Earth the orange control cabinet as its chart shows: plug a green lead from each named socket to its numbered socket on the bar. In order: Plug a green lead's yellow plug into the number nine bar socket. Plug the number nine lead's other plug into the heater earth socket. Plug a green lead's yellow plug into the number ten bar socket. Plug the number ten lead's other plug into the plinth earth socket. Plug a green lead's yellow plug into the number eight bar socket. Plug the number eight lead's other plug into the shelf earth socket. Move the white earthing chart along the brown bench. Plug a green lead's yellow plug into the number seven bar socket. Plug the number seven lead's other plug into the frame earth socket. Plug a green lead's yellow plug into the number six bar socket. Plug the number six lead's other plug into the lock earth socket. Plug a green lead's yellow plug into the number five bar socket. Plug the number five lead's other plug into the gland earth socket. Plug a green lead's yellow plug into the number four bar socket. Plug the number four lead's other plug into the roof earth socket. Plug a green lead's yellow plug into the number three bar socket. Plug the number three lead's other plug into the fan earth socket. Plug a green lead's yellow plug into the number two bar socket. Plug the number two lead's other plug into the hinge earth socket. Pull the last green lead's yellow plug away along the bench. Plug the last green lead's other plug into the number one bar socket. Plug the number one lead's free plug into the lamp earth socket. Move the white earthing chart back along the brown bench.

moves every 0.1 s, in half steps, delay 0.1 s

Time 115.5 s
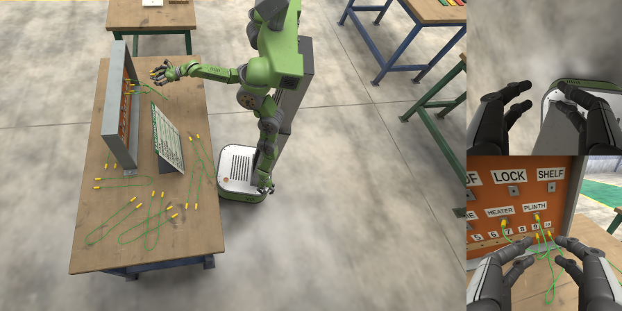C561 R407772527410541512513500599034t518475646i518525647m482525647r482475647e538764532 L588909410525596485405527512040t518528647i518472647m482472647r482528647e564773422

hold
hold
hold
hold
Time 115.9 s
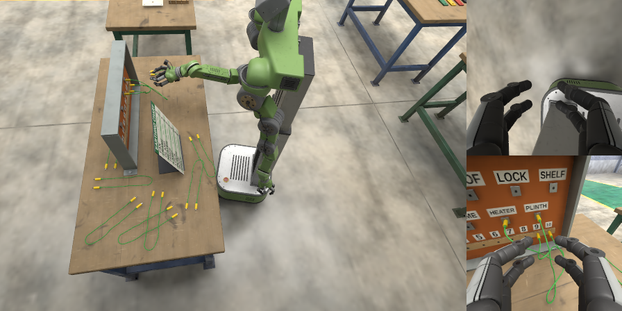C561 R408772526409541512513500599034t518475646i518525647m482525647r482475647e538764532 L588910409525596485405527512040t518528647i518472647m482472647r482528647e564773422

R492488529500500498500
R481476557499498496500
R465474583499490490500
R453482599498480486500
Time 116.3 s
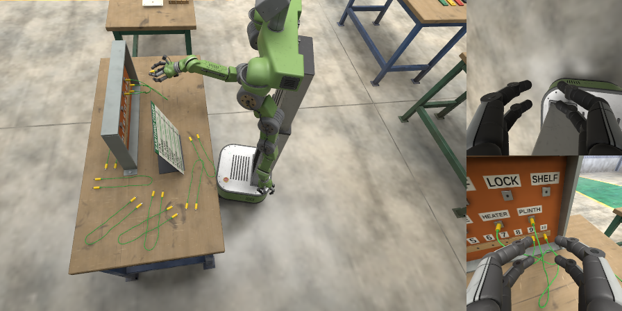C561 R404768536411544509510500600034t518475646i518525647m482525647r482475647e533762533 L588910409525596485405527512040t518528647i518472647m482472647r482528647e564773422

R447498604500470486500
R447520602500464488500
R455548601499462492500
R465570599500464500500
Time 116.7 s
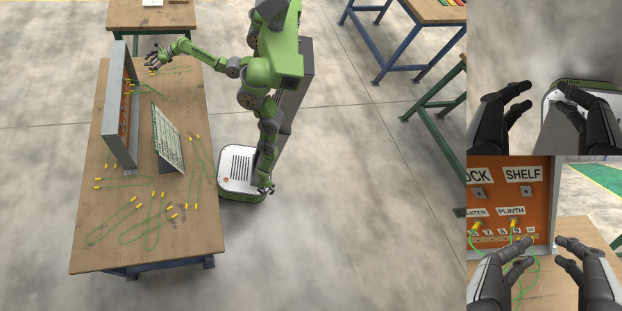C561 R393772557415552488486500599034t518475646i518525647m482525647r482475647e517757543 L588910409525596485405527512040t518528647i518472647m482472647r482528647e564773422

R480590595497474508500
R492600590496484517500
R502602578495494521500
R507594566493500523500
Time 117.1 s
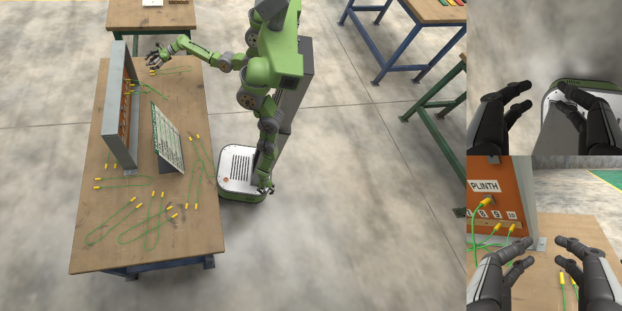C561 R390792576413542474472500596034t518475646i518525647m482525647r482475647e511761554 L588910409526596485405527512040t518528647i518472647m482472647r482528647e564773422

R509576549495504521500
R508556533496506517500
R506532515497506508500
hold
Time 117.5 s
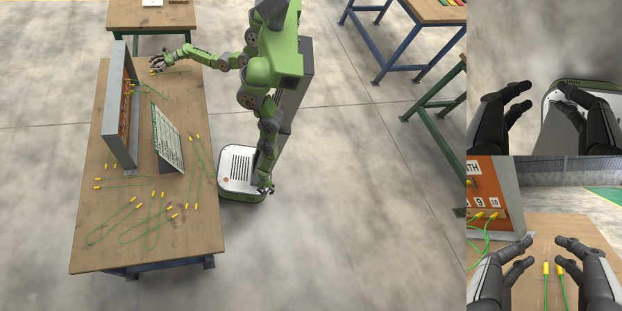C561 R391803585408531476474500597034t518475646i518525647m482525647r482475647e510765558 L588910409526596485405527512040t518528647i518472647m482472647r482528647e564773422

hold
hold
hold
R502500500
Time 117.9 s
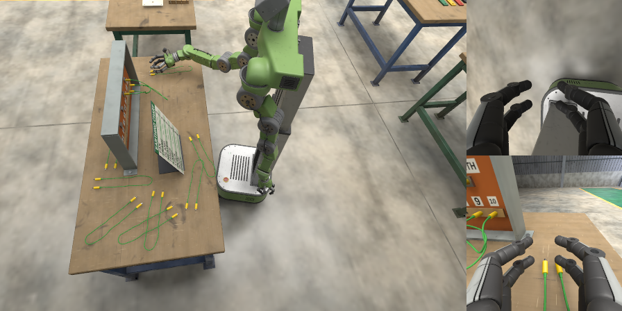C561 R391804584408531476475501597034t518475646i518525647m482525647r482475647e511765558 L588910409525596485405527512040t518528647i518472647m482472647r482528647e564773422

hold
R502500500
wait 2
R502498498
hold
R502504498500502500500t500505500i500495500m500494500r500506500
R502514498500506500500
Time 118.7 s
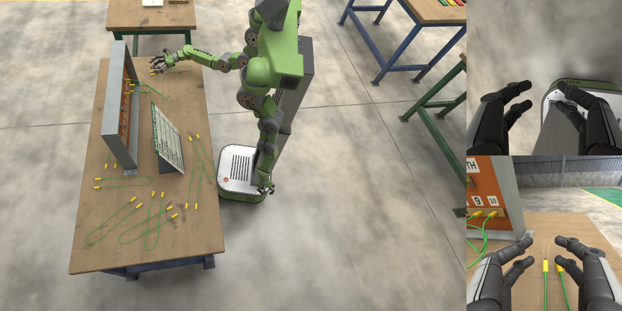C561 R391805584408531477476501597029t518478646i518523647m482523647r482478647e511765558 L588910409525596485405527512040t518528647i518472647m482472647r482528647e564773422

R503522496502508500500t500505500i500495500
R501528494502510500500t500503499i500494498m500494498r500506498
R501530494500510500500t500510497i500485495m500485495r500515495
R501532496500508500500t500500501i500500501m500501500r500499500
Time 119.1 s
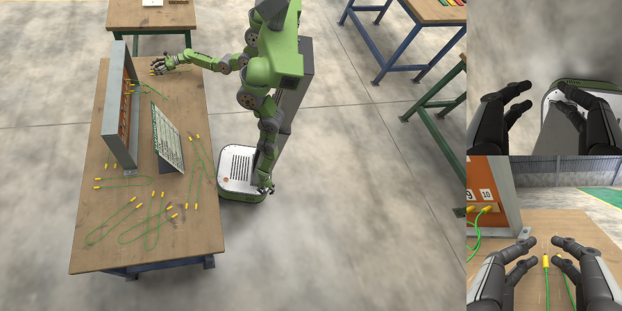C561 R391811583406531483483500598010t518486645i518512644m482512644r482488644e512767555 L588910409525596485405527512040t518528647i518472647m482472647r482528647e564773422

R502530498500506500500i500504502m500505502r500495502
R502524498
R502518498m500503501r500497501
R502512498
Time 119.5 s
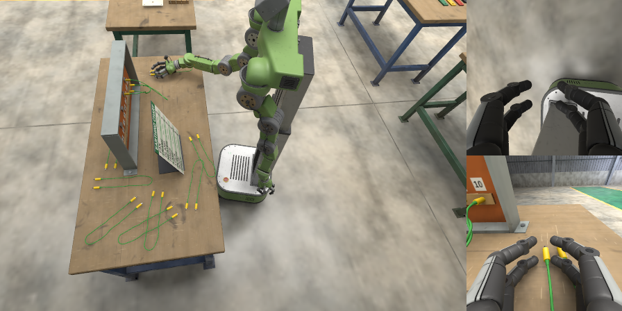C561 R391816583406531485484500599021t518481647i518518647m482519647r482481647e512768555 L588910409525596485405527512040t518528647i518472647m482472647r482528647e564773422

R500506500500502500500i500501500
hold
hold
hold
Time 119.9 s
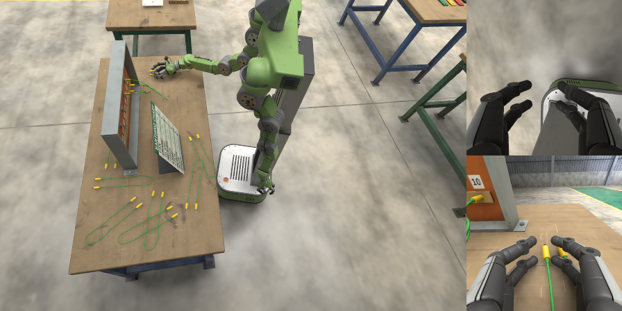C561 R391816583406531486485500599022t518481647i518519647m482519647r482481647e511769555 L588910409525596485405527512040t518528647i518472647m482472647r482528647e564773422

hold
R502502502
R503500504
R501500504m500501500
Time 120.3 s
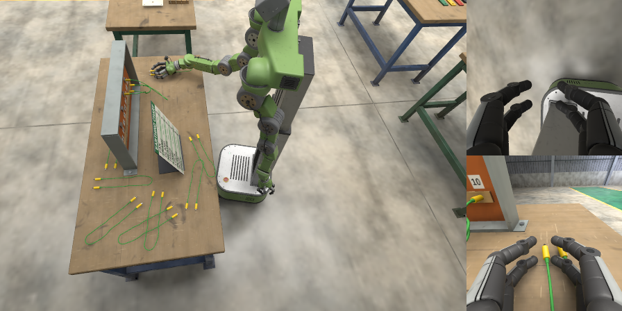C561 R391816584406531486485500599022t518481647i518519647m482519647r482481647e512769555 L588910409525596485405527512040t518528647i518472647m482472647r482528647e564773422

hold
hold
hold
Rm500491501r500498500
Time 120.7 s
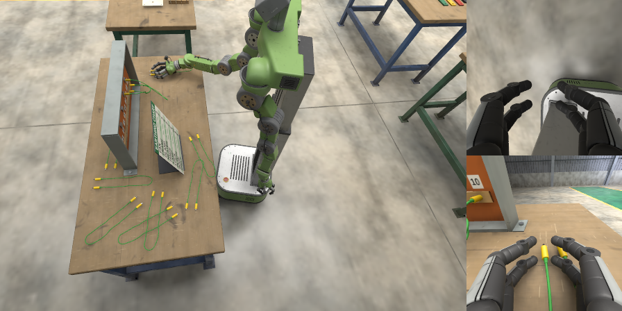C561 R391816584406531486485500599022t518481647i518519647m482519646r482481647e511768555 L588910409525596485405527512040t518528647i518472647m482472647r482528647e564773422

Rm500483494r500503500
R502500500m500483493r500517494
Rm500485494r500516495
Rm500485491
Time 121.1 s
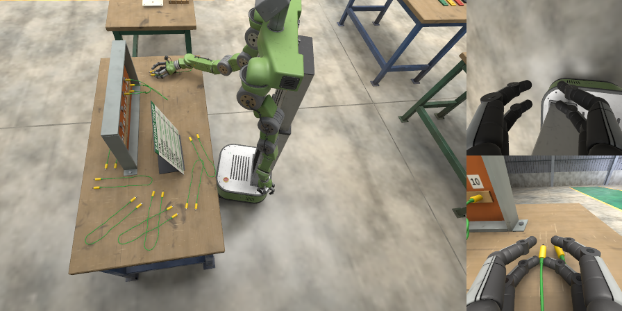C561 R391816584406531486485500599022t518481647i518519647m482505643r482487645e512768555 L588910409525596485405527512040t518528647i518472647m482472647r482528647e564773422

Rr500510496
hold
Rm500486492
hold
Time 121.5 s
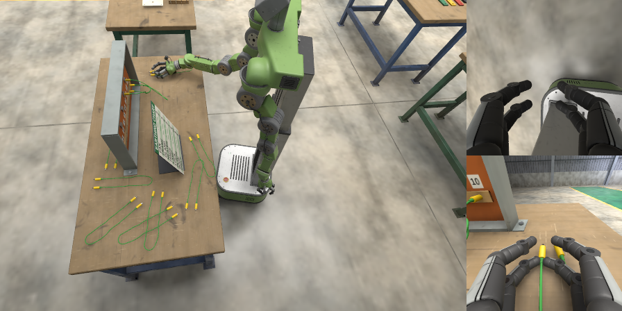C561 R391816584406531486485500599022t518481647i518519647m482504642r482486645e512768555 L588910409525596485405527512040t518528647i518472647m482472647r482528647e564773422

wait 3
R500498500
hold
hold
R500490498
R500478498
R500462500
R502454500
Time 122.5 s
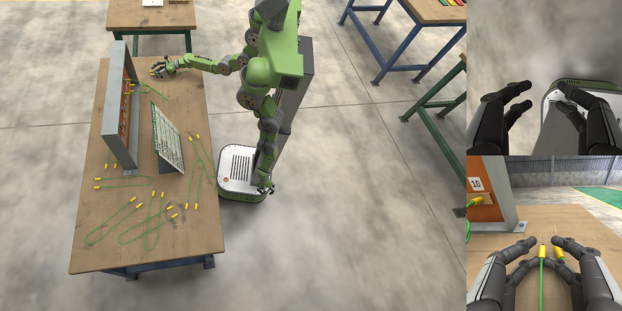C561 R391813584406531486485500599022t518481647i518519647m482504642r482486645e513768555 L588910409525596485405527512040t518528647i518472647m482472647r482528647e564773422

R502454500
R500464498
R500480500
R500494500
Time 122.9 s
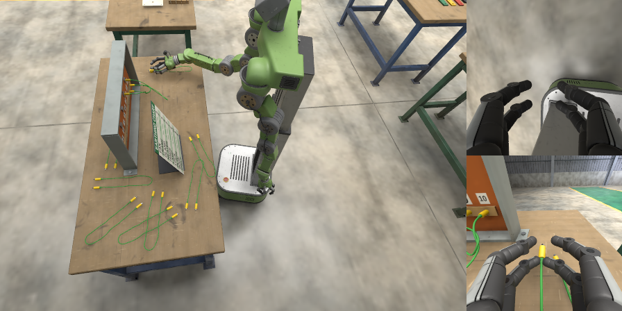C561 R391805584406531486485500599022t518481647i518519647m482504642r482486645e514767554 L588910409525596485405527512040t518528647i518472647m482472647r482528647e564773422

hold
hold
B500501499
B496508490
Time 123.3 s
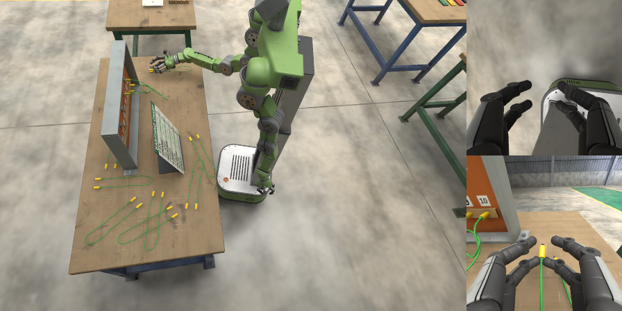C561 R391805584406531486485500599022t518481647i518519647m482504642r482486645e514767554 L588910409525596485405527512040t518528647i518472647m482472647r482528647e564773422

B491522475
B485536458
R506490487502500502500 B482546446
B480551441
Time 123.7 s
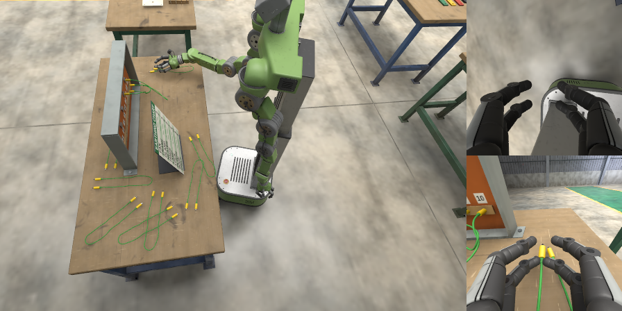C561 R407805589405531496496500600022t518481647i518519647m482504642r482486645e526767544 L583909393524595482407527523040t518528647i518472647m482472647r482528647e561774408

B481550443
B484541451
B489528466
R496508512 B495513484
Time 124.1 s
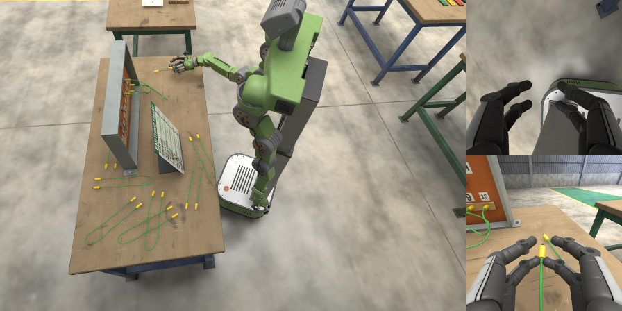C561 R427803588405531510510499600022t518481647i518519647m482504642r482486645e539767530 L575910372521596480410527535040t518528647i518472647m482472647r482528647e554773390

hold
hold
hold
hold
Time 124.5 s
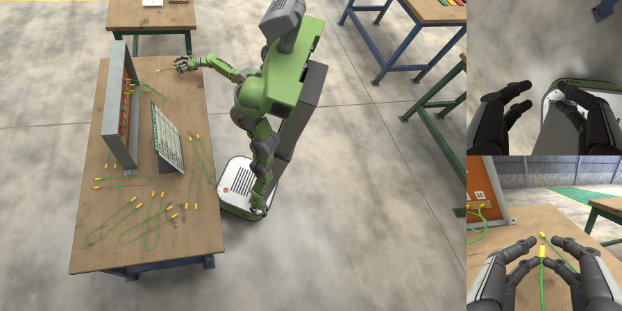C561 R428805591406531511511500599022t518481647i518519647m482504642r482486645e539767530 L573909372521596479411527536040t518528647i518472647m482472647r482528647e554773390

hold
hold
hold
hold
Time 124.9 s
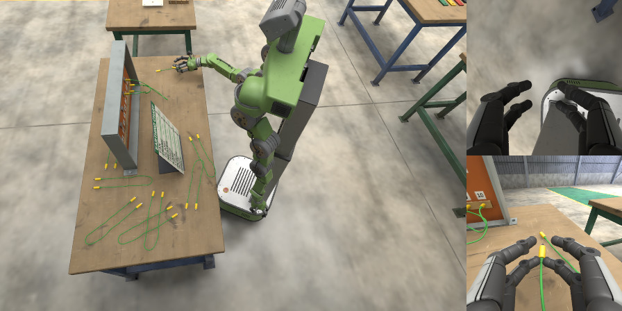C561 R428804590405531511511500599022t518481647i518519647m482504642r482486645e539767530 L574910371521596479411527536040t518528647i518472647m482472647r482528647e554773389

hold
hold
hold
R503498471500496500500
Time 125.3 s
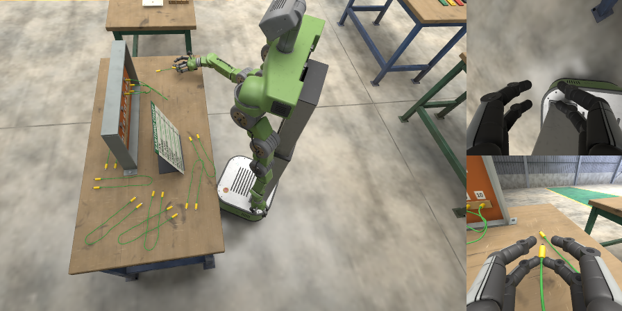C561 R428805591405531511511500599022t518481647i518519647m482504642r482486645e539767530 L574910371521596479411527536040t518528647i518472647m482472647r482528647e554773389

R505496438500490500500
R505496407500486500500
R504492388500484500500
R499490377500482500500
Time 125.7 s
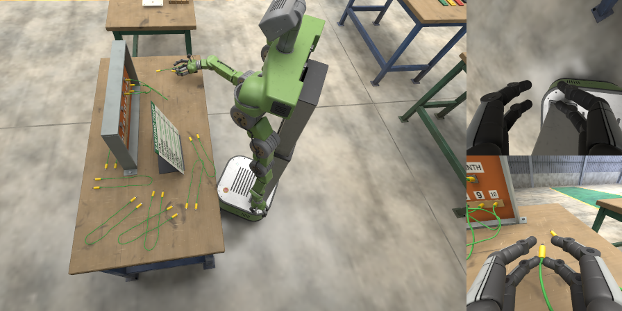C561 R429804576405531504504500600022t518481647i518519647m482504642r482486645e545770521 L574910371521596479411527536040t518528647i518472647m482472647r482528647e554773389

R497488376500482500500
R491486378500484500500
R485482379498486501500
R476480380498488501500
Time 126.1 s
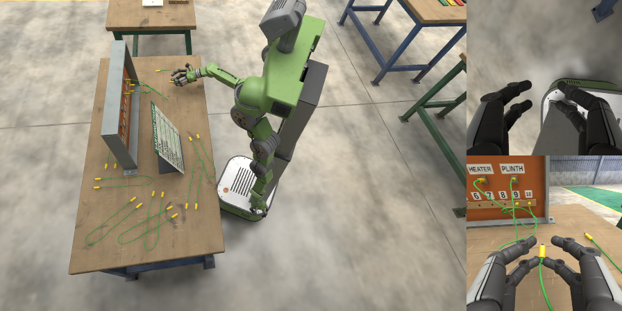C561 R427801549406532493493499600022t518481647i518519647m482504642r482486645e551771511 L574910371521596479411527536040t518528647i518472647m482472647r482528647e554773389

R469480383500488500500
R450480395500490500500
R432482409498494501500
R407486432499496503500
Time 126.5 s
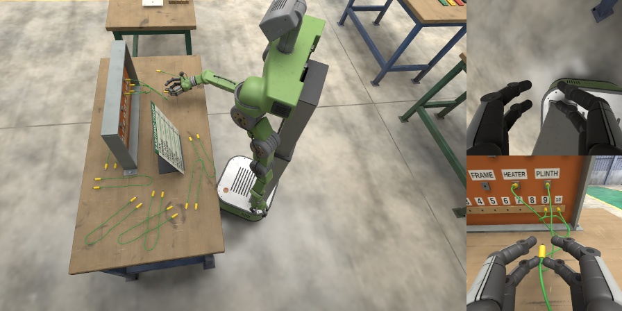C561 R419797525406532487486500599022t518481647i518519647m482504642r482486645e548769508 L574910371521596479411527536040t518528647i518472647m482472647r482528647e554773389

R392492454
R389496472500498500500
R397498482
R418498490
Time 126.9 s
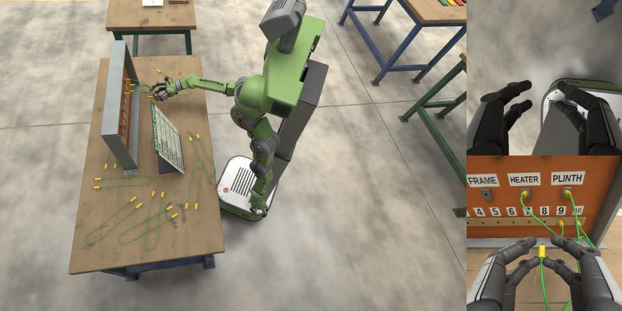C561 R396796516406531485484500599022t518481647i518519647m482504642r482486645e527764510 L573910371521596479411527536040t518528647i518472647m482472647r482528647e554773389

R444498495
R474498500
hold
hold
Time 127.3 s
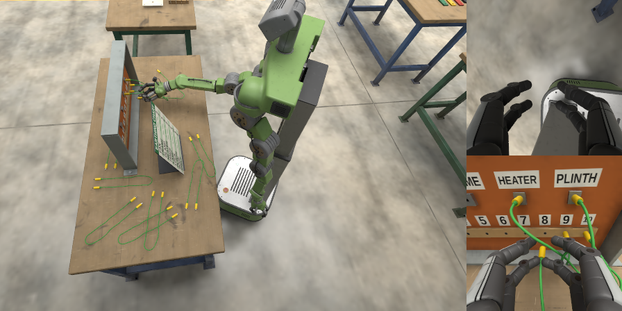C561 R386796514406531485484500599022t518481647i518519647m482502641r482485646e519761510 L573910371521596479411527536040t518528647i518472647m482472647r482528647e554773389

hold
hold
R499500503
R500500504
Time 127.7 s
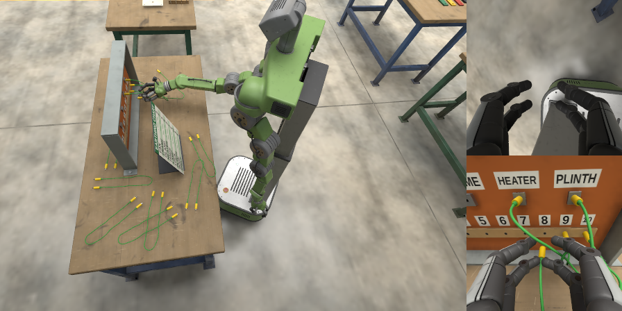C561 R386796514406532485484500599022t518481647i518519647m482502641r482485646e519761510 L573910371521596479411527536040t518528647i518472647m482472647r482528647e554773389

hold
hold
hold
R488502503499494507500
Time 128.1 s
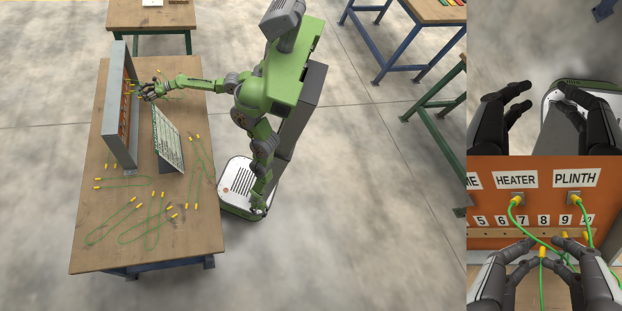C561 R386796515406532485484500599022t518481647i518519647m482502641r482485646e519761510 L573910371521596479411527536040t518528647i518472647m482472647r482528647e554773389

R473504503498490512500
R465500504499492509500
R467500498
R472498496
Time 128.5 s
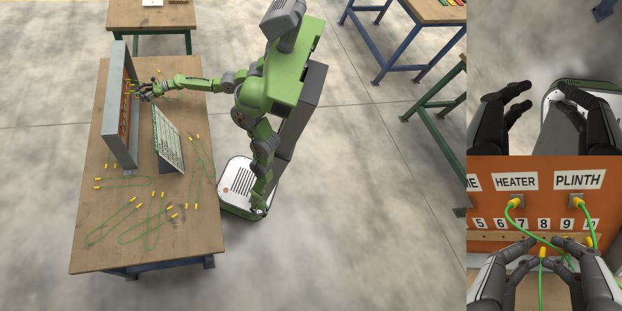C561 R380796515406526480479500598022t518481647i518519647m482502641r482485646e511760513 L573910371521596479411527536040t518528647i518472647m482472647r482528647e554773389

R479498496
R484498498
R488498498
hold
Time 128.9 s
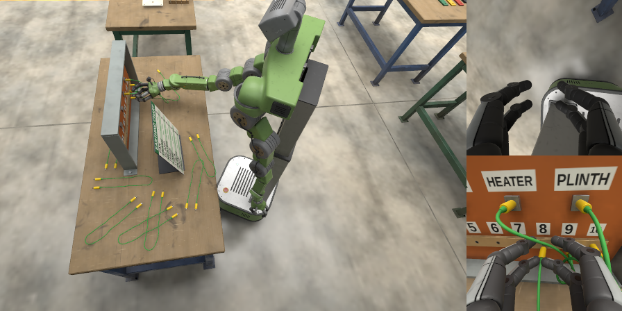C561 R376797514406526480479500598022t518481647i518519647m482501640r482485646e507757513 L573910371521596479411527536040t518528647i518472647m482472647r482528647e554773389

Rm500490495
hold
hold
R503502503496490512500m500491495r500513495
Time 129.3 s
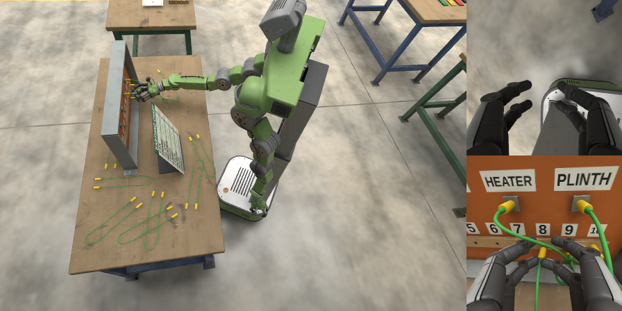C561 R375796514406527480479500598022t518481647i518519647m482501640r482484646e506756513 L574910371521596479411527536040t518528647i518472647m482472647r482528647e554773389

R509502505497480523500
R503496507497486519500
R498494505499494509500
R494496500
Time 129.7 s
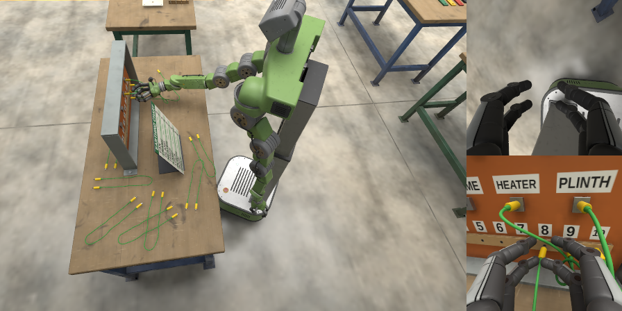C561 R376797515406516471471499596022t518481647i518519647m482501640r482484646e502753517 L573910371521596479411527536040t518528647i518472647m482472647r482528647e554773389

R490494497
R492494497500500500500
hold
hold
